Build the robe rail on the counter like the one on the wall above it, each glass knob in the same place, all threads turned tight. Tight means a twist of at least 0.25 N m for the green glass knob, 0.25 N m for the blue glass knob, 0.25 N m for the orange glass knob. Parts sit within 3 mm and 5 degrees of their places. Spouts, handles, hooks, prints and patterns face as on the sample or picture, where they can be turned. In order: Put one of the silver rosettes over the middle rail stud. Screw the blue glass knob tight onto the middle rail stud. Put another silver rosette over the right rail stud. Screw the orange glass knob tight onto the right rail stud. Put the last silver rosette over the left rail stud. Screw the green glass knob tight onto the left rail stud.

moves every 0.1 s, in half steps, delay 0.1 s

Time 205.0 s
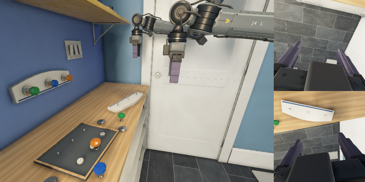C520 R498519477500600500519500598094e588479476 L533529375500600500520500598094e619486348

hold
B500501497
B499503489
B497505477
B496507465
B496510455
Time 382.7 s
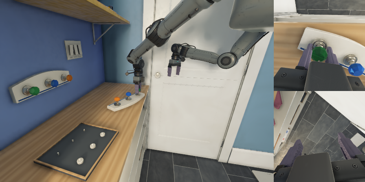C520 R577560521500600500583500556094e639520456 L502587489500600500464500407036e524486423

hold
hold
hold
hold
L499500503
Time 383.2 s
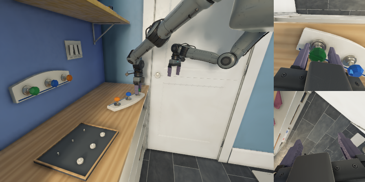C520 R577560520500600500583500556094e639520456 L502588488500600500465500406049e524487422

hold
hold
L500498500500456500500
L500496500500410500500
L500498500500396500500
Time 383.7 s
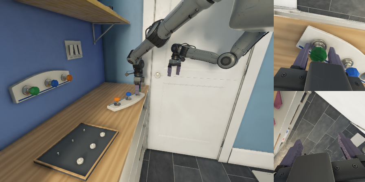C520 R577560521500600500583500556094e639520456 L502588488500600500488500401049e524487422

L500498500500396500500
L500498500500394500500
L500498500500394500500
L500500500500394500500
L500500500500394500500
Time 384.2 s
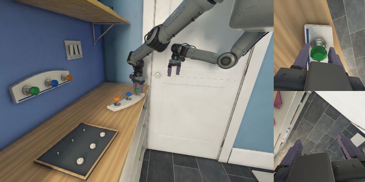C520 R577560521500600500583500556094e639520456 L502587488500600500577500437049e523492417

L500500500500394500500
L500502500500396500500
L500502500500396500500
L501500502500394500500
L500500500500394500500
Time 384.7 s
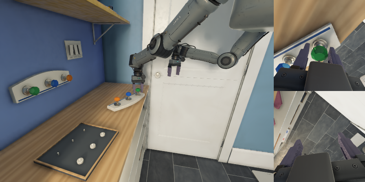C520 R577560521500600500583500556094e639520456 L502587488500600500595500532049e527500413

L500500500500396500500
L500500500501396502500
L500500500499396503500
L502502499500396500500
L501500502500396500500
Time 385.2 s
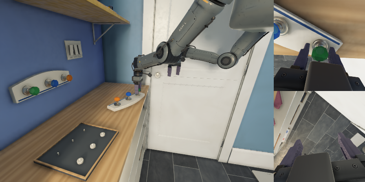C520 R577560521500600500583500556094e639520456 L502587488500600500523500597049e534507409

L499500503500396500500
L498500501501396502500
L500500500499396503500
L500500500498396501500
L499498503500396500500
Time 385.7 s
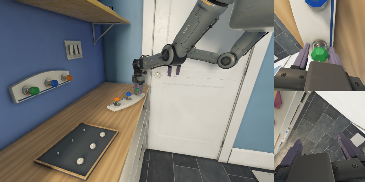C520 R577560520500600500583500556094e639520456 L502587488500600500430500571049e541509410

L498500501500396500500
L500500500500396500500e512486521
L500500500498396501500
L499500498498396501500
L500498500499404503500
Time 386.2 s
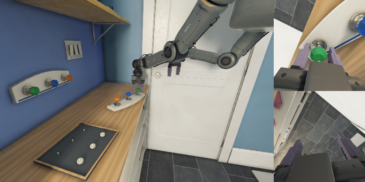C520 R577560520500600500583500556094e639520456 L502587488501600500402501478049e545505417

L500500500498440501500
L500500500500480500500
hold
hold
L501500502500502500478
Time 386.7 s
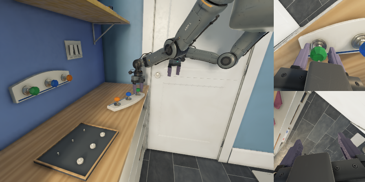C520 R577560521500600500583500556094e639520456 L502587488500600500417500445049e546501421

hold
hold
hold
hold
hold
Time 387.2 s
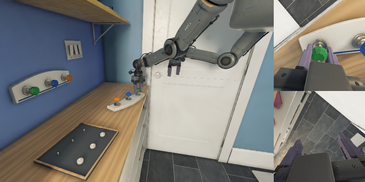C520 R577560521500600500583500556094e639520456 L502587489500600500416500445037e546501421

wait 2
L497502499500544500500
L497502499500588500500e493526472
L501504497500604500500
L501506497500606500500
L501508497500606500500
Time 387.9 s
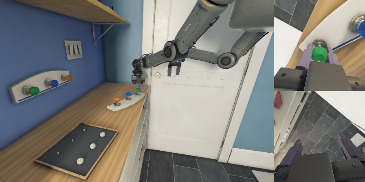C520 R577560521500600500583500556094e639520456 L502587489500600500400500494036e545505416

L502508496500608500500
L502510496500608500500
L504512495500606500500
L504512495500606500500
L503514494500608500500
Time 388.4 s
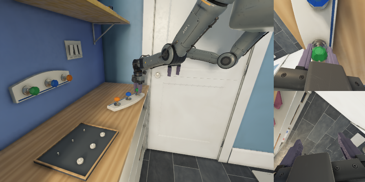C520 R577560521500600500583500556094e639520456 L502587489500600500442500581036e541508411

L505516493500608500500e473498488
L505518493500606500500e470492492
L505518493500606500500e471488498
L506520490500606500500e470484501
L506522490500608500500
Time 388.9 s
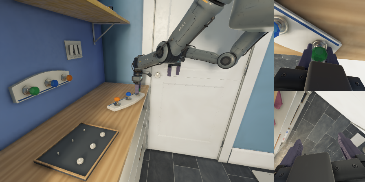C520 R577560521500600500583500556094e640520456 L502587489500600500538500593036e534506410

L506522490500608500500
L505524488500606500500
L506526487500606500500
L506526487500606500500
L506526485500606500500
